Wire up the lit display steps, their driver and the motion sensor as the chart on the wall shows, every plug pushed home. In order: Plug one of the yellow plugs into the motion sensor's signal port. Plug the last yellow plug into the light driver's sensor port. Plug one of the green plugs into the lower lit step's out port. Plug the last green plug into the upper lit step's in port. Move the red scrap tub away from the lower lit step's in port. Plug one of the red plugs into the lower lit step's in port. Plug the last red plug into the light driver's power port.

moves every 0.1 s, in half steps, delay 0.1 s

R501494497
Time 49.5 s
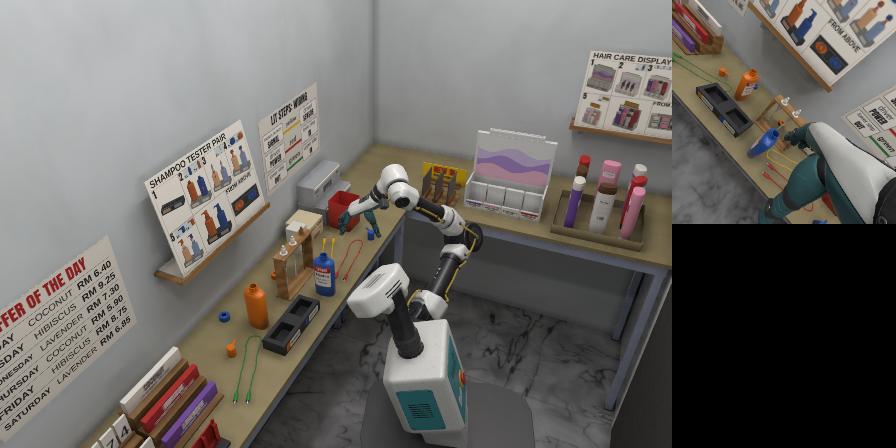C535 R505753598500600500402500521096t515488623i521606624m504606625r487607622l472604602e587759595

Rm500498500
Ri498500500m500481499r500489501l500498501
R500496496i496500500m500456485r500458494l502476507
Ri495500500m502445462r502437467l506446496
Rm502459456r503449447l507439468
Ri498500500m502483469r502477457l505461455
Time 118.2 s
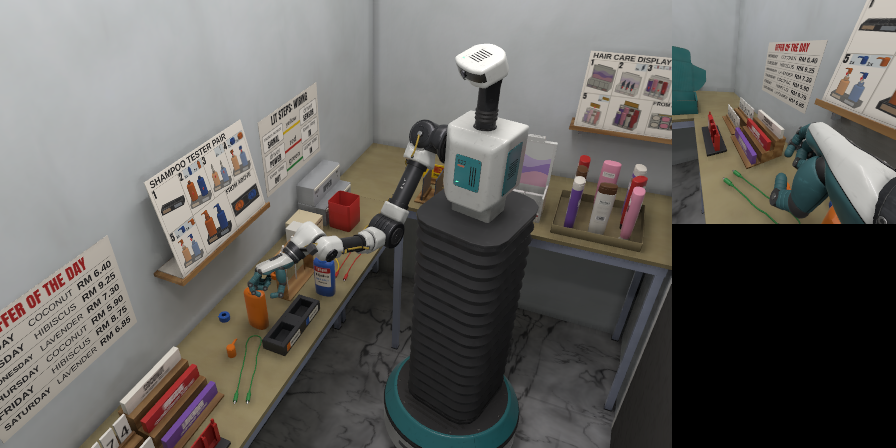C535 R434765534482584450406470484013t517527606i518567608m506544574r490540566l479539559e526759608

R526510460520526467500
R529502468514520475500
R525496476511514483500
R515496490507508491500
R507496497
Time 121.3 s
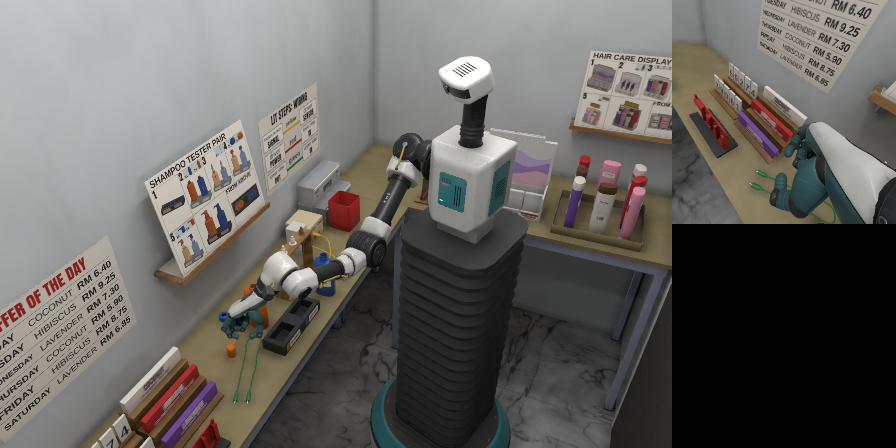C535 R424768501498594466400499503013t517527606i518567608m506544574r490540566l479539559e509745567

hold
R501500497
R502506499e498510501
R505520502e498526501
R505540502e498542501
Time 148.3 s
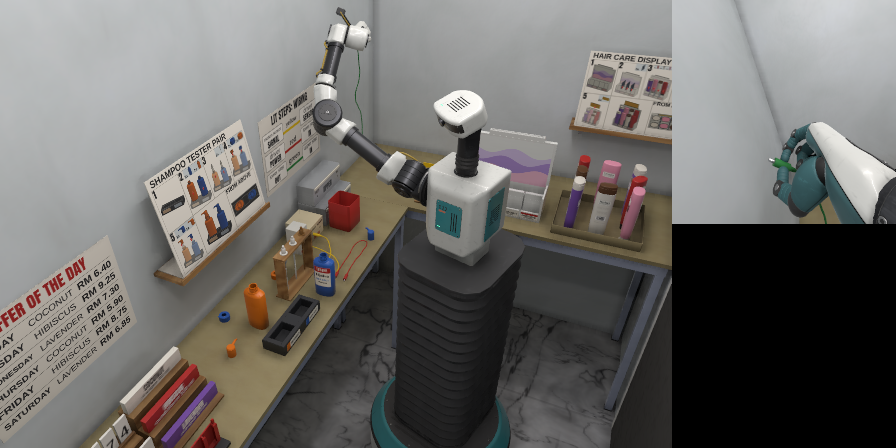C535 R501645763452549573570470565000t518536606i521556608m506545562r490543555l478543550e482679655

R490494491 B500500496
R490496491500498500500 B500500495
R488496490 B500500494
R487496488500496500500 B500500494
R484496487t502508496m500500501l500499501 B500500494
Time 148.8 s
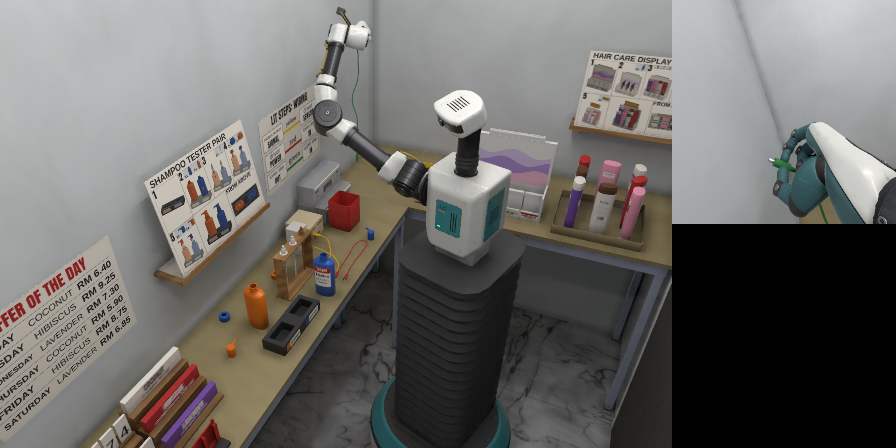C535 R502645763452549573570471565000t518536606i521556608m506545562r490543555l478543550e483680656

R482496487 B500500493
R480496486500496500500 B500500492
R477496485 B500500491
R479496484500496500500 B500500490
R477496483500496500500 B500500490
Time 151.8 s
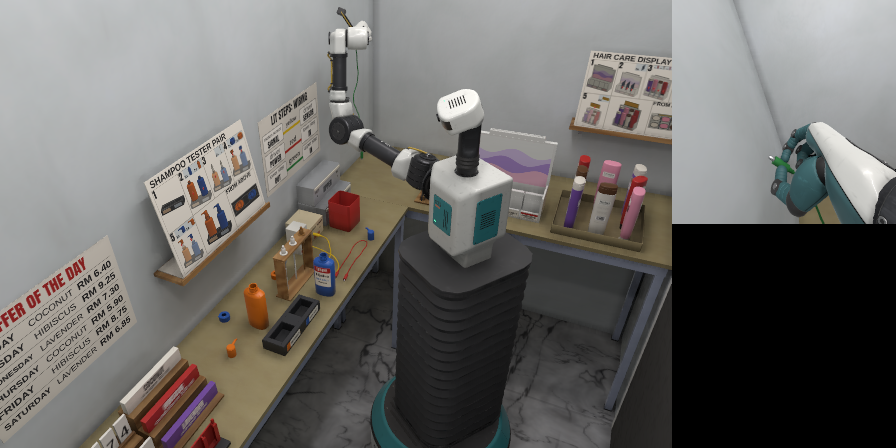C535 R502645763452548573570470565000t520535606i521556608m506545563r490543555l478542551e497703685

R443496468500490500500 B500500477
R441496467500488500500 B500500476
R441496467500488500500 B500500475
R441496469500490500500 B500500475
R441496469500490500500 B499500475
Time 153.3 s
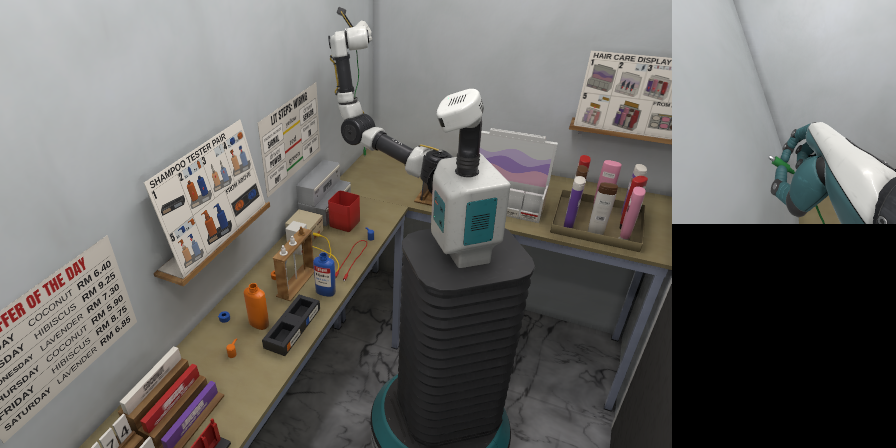C535 R502645763452549573570470565000t520535606i521556608m506545563r490543555l478542551e508706689

R438496465500488500500 B500500474
R439496467500488500500 B500500474
R439496467500490500500 B500500474
R438496465500490500500 B500500473
R438496465500488500500 B500500473
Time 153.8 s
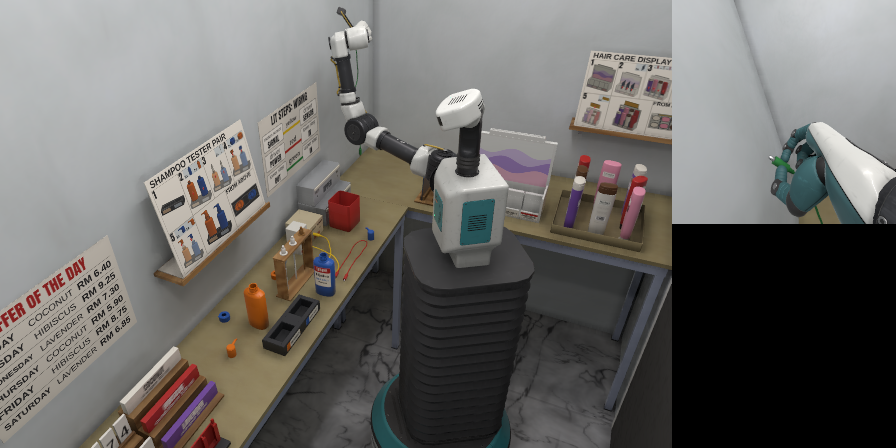C535 R502645763453549573570470565000t520535606i521556608m506545563r490543555l478542551e511705689

R438496465500488500500 B500500473
R439496467500488500500 B499500474
R441496467501490502500 B499500474
R442496466501488502500 B500500474
R440496465500488500500 B500500474
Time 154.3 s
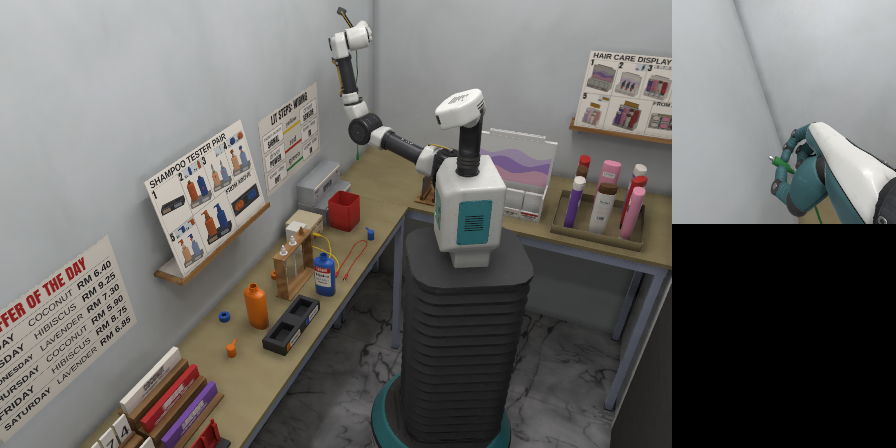C535 R503645763453549573570471565000t520535606i521556608m506545563r490543555l478542551e514705688

R436496466500488500500 B500500474
R441496467500490500500 B500500475
R443494468500490500500 B500500475
R443496468500490500500 B500500475
R443496468501490502500 B500500475
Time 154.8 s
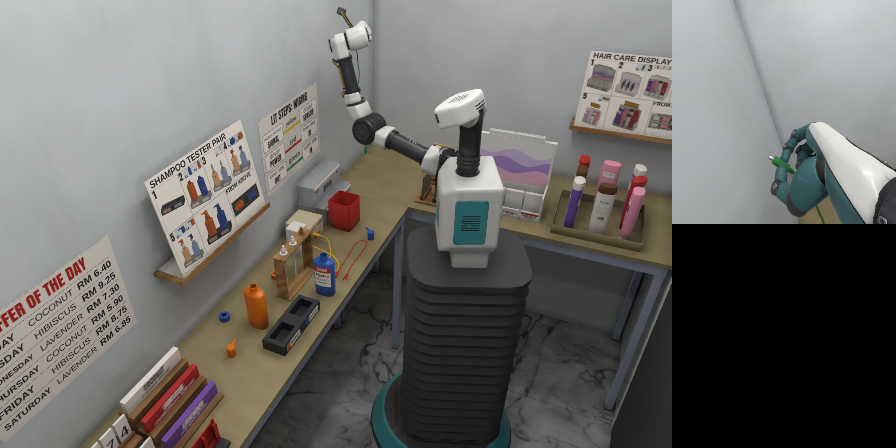C535 R502645763453549573570470565000t520535606i521556608m506545563r490543555l478542551e518704687

R443496468502488499500 B500500475
R443496468502488499500 B500499475
R445496467500490500500i499492495 B500500476
R446496469500490500500 B500500477
R446494469500490500500 B500500477
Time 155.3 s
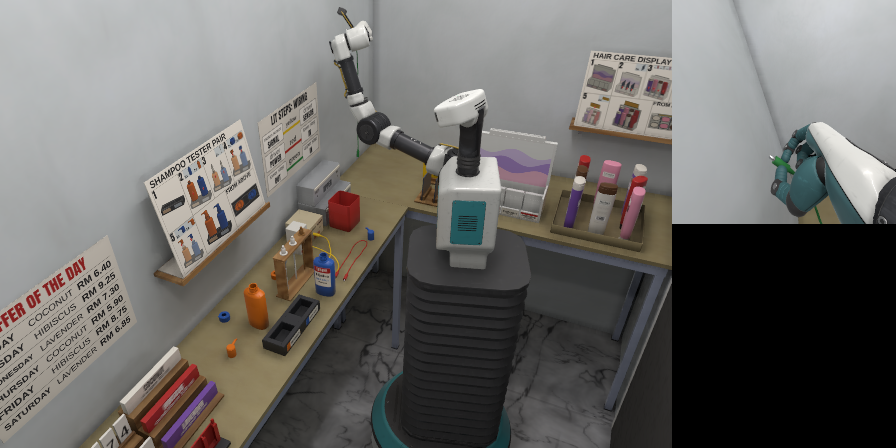C535 R503645764453549573570470565000t521535606i519556607m506545563r490543555l478542551e521704686

R445494467501490502500i501493496 B500500477
R448498470500490500500 B500500477
R448496470500490500500 B500500478
R449496472500490500500 B500500478
R451496471500492500500 B499500479
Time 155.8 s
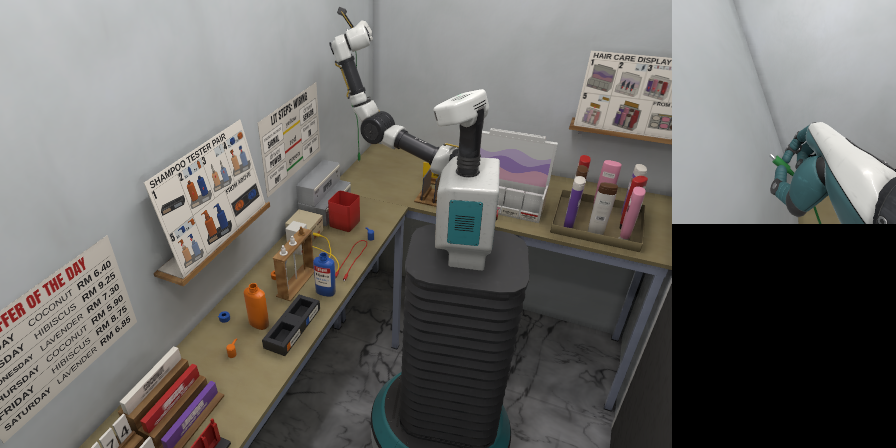C535 R503645763453549573570470565000t521536606i519556607m506545563r490543555l478542551e525703685

R451496471500492500500 B499500478
R453496471500492500500t499508496 B500500479
R453494473501490502500 B500500480
R452496475501490502500 B500500481
R454496474500492500500 B500500481
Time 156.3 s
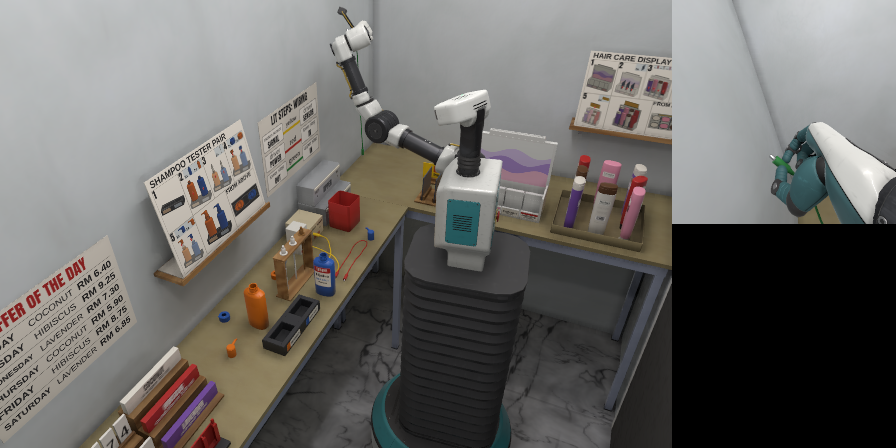C535 R503645763453549573570470565000t520536606i519556607m506545563r490543555l478542551e528701683

R458496473500492500500 B500500481
R458496473500492500500 B500500481
R461496476500492500500 B500500482
R459496477500492500500 B500500483
R460496479500492500500 B500500484
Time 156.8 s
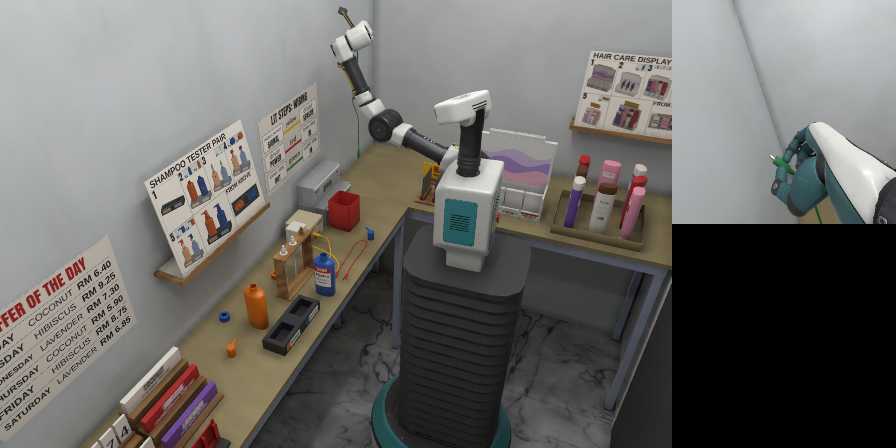C535 R503645764453549573570470565000t520536606i519556607m506545563r490543555l478542551e531700682

R462496478502494499500 B500500484
R464496477502494499500 B500500484
R466496478500494500500 B500500485
R467496480500494500500 B500500486
R470496481501494502500 B500500487
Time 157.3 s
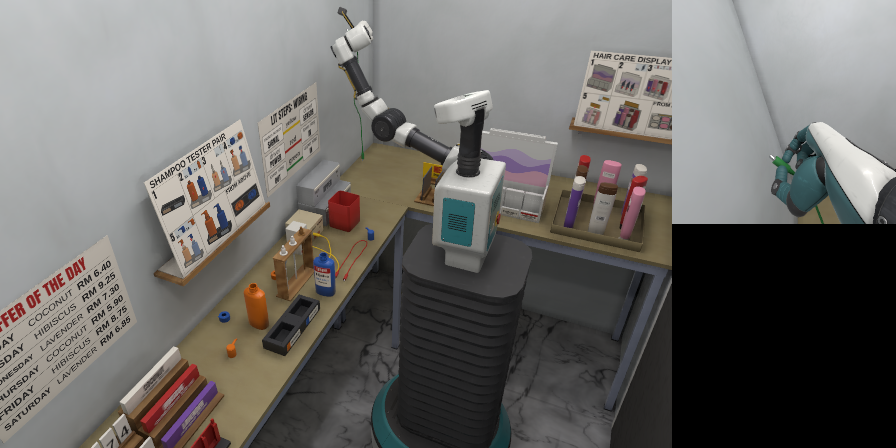C535 R503645764453549574570470565000t520536606i519556607m506545563r490543555l478542551e534698681

R471496481501494502500 B500500488
R471496481500494500500 B500500488
R472494483500494500500 B500500488
R475494484 B500500489
R477496483500496500500 B500500490
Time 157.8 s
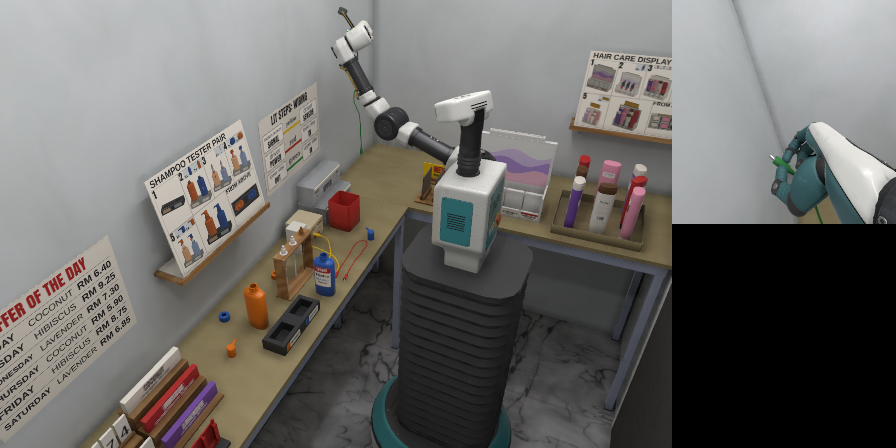C535 R503645764453548574570470565000t520536606i519556608m506545563r490543555l478542551e536697680

R479498484500496500500 B500500491
R480496486500496500500 B500500491
R482496487500496500500 B500500492
R482496487 B500500492
R484496487500498500500 B500500493
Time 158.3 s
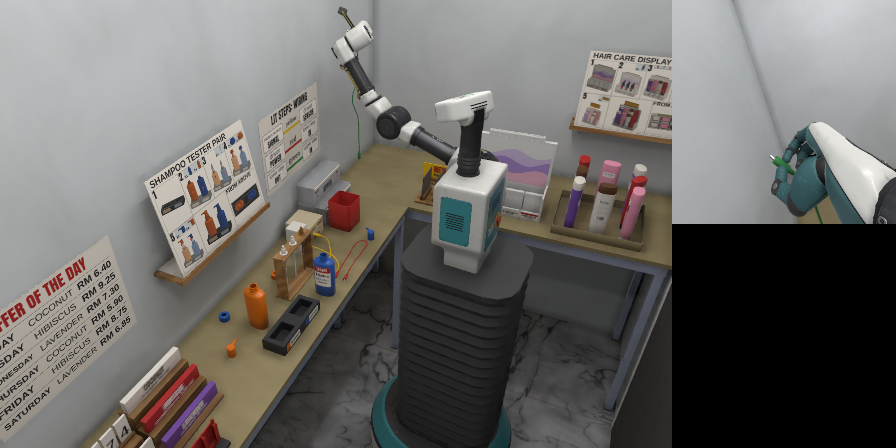C535 R503645764453549573570470565000t520536606i519556608m506545563r490543555l478542551e538696679

R485496488500498500500t499508496i502492496 B500500494
R488496490 B500500495
R490496491500498500500 B500500495
R492496490502498499500 B500500496
R495496491 B500500497
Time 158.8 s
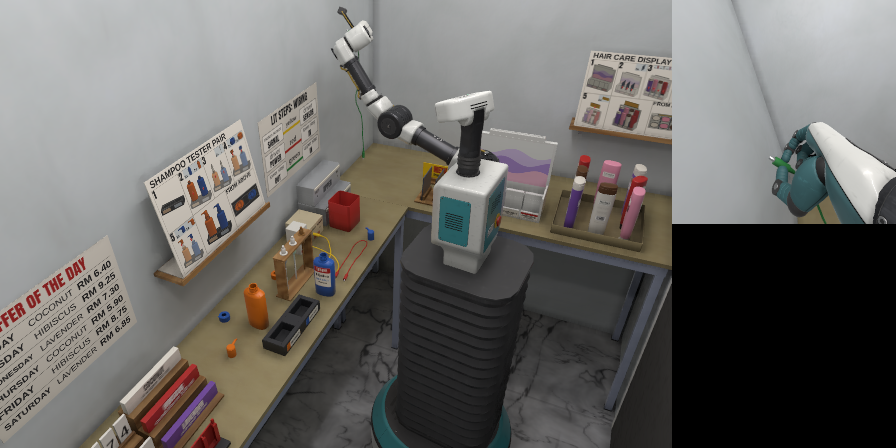C535 R503645764453549574571471564000t519536606i520557608m506545563r490543555l478542551e539695678

R495496493500498500500 B500500497
R495494493
hold
hold
hold
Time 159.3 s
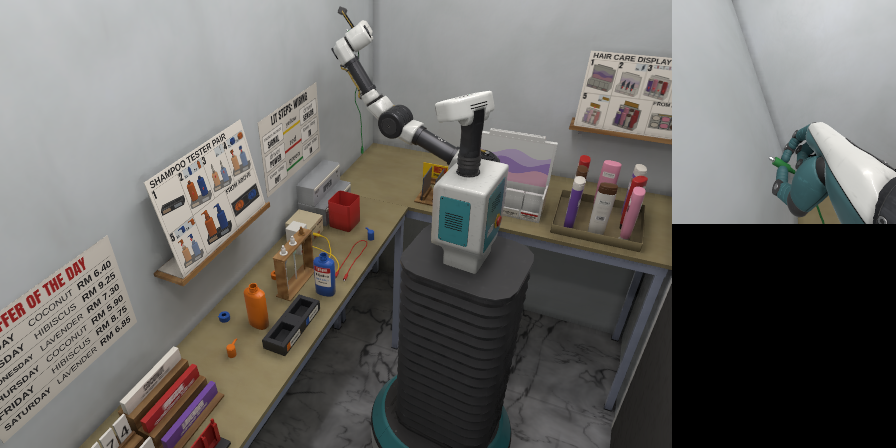C535 R503645764453549574570470565000t519536606i520557608m506545563r490543555l478542551e539695678

hold
hold
hold
hold
hold
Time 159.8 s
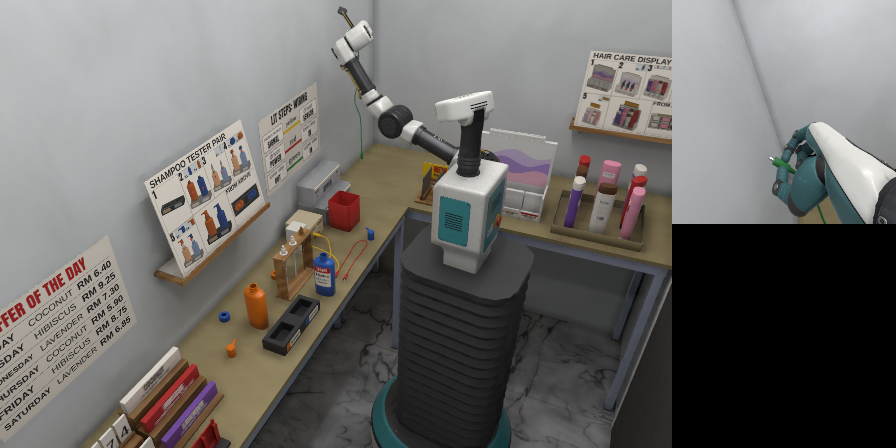C535 R503645764453549574570470565000t519536606i520557608m506545563r490543555l478542551e539695678

hold
hold
hold
hold
hold
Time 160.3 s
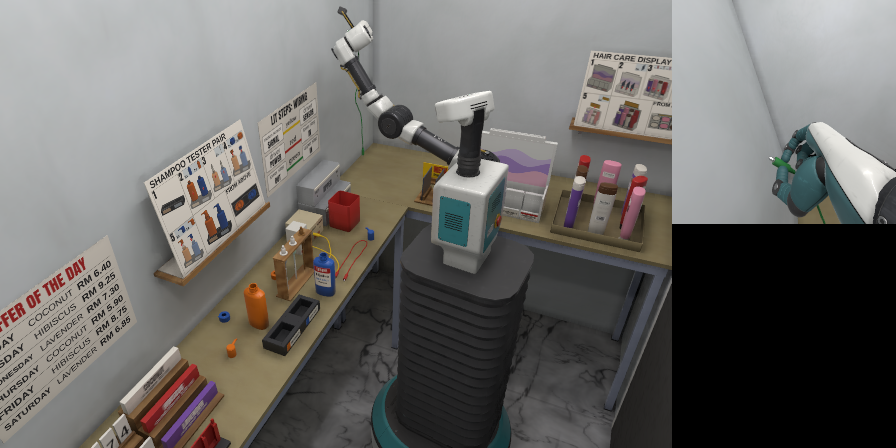C535 R503645764453549574570470565000t519536606i520557608m506545563r490543555l478542551e539695678

hold
hold
hold
hold
hold
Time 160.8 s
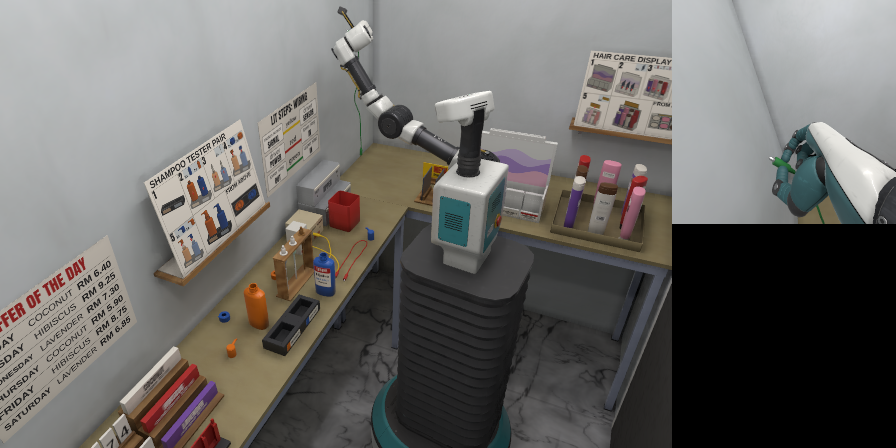C535 R503645764453549574570470565000t519536606i520557608m506545563r490543555l478542551e539695678

hold
hold
hold
hold
hold
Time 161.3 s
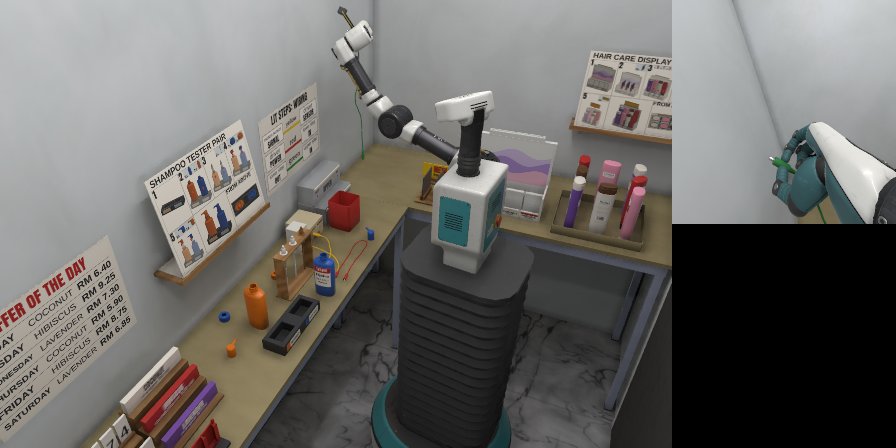C535 R503645764453549574570470565000t519536606i520557608m506545563r490543555l478542551e539695678

hold
hold
hold
hold
hold
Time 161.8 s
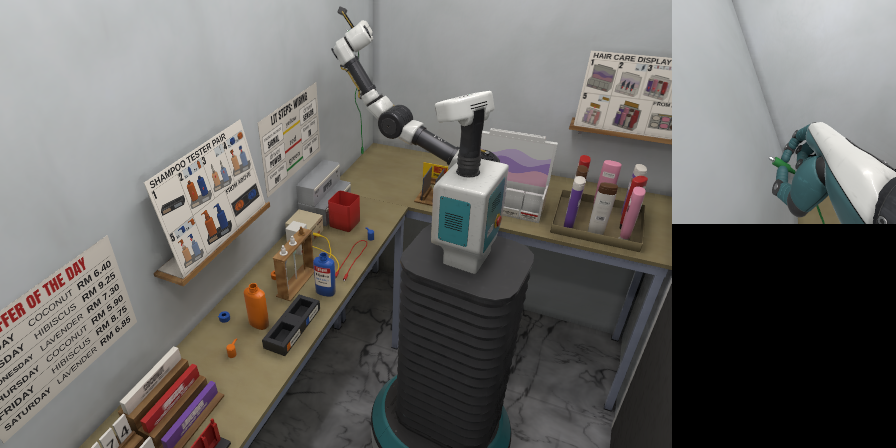C535 R503645764453549574570470565000t519536606i520557608m506545563r490543555l478542551e539695678

hold
hold
hold
hold
hold
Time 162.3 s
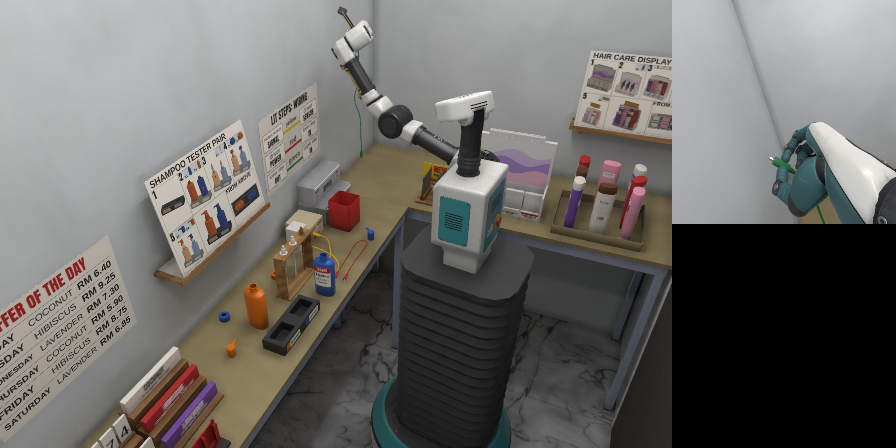C535 R503645764453549574570470565000t519536606i520557608m506545563r490543555l478542551e539695678

hold
hold
hold
hold
hold
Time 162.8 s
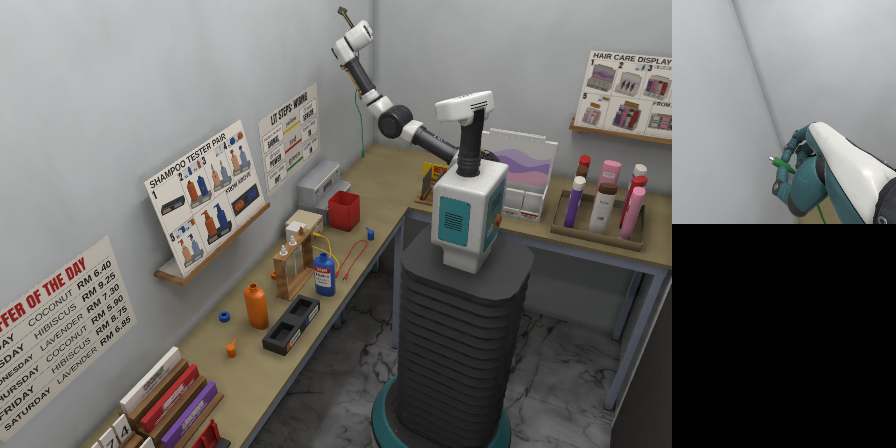C535 R503645764453549574570470565000t519536606i520557608m506545563r490543555l478542551e539695678

hold
hold
hold
hold
hold
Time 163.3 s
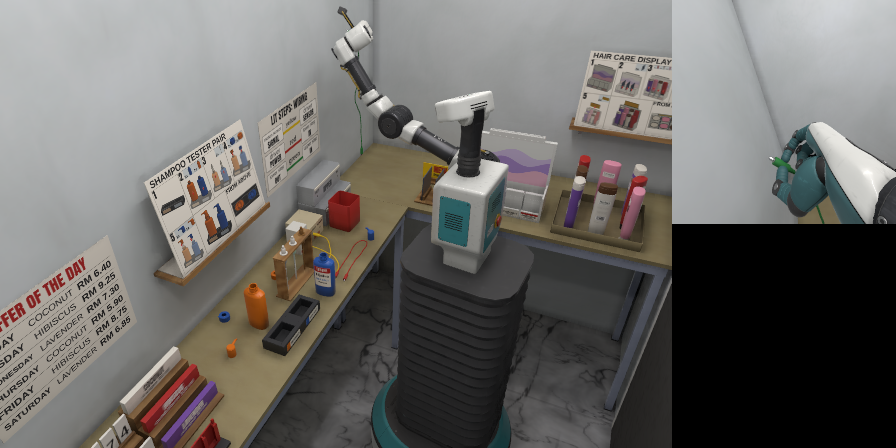C535 R503645764453549574570470565000t519536606i520557608m506545563r490543555l478542551e539695678

hold
hold
hold
hold
hold
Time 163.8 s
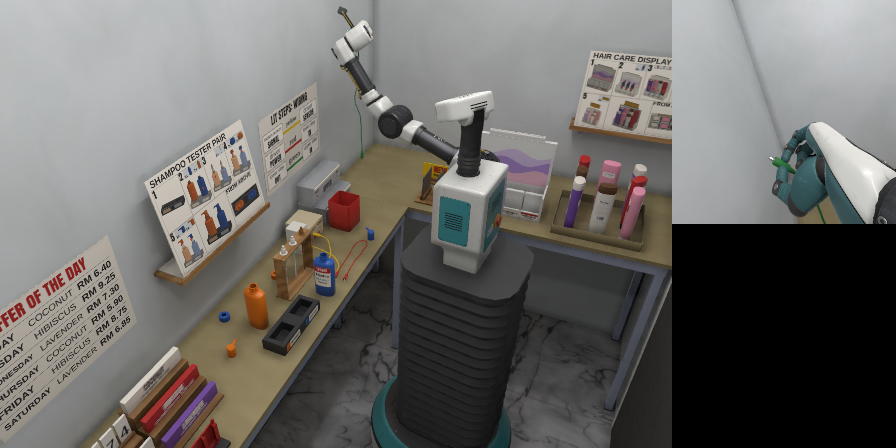C535 R503645764453549574570470565000t519536606i520557608m506545563r490543555l478542551e539695678

hold
hold
hold
hold
hold
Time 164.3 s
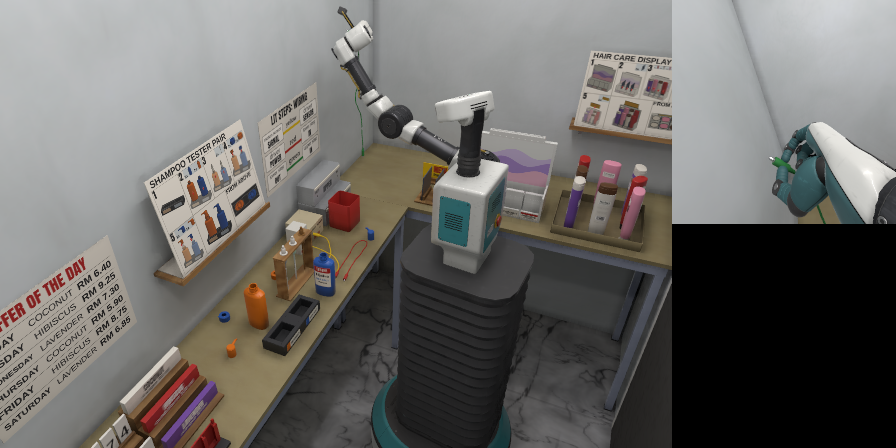C535 R503645764453549574570470565000t519536606i520557608m506545563r490543555l478542551e539695678

R501500497502498499500
R500504500
R498514505503494497500
R496520508504492494500
R496532512508490493500
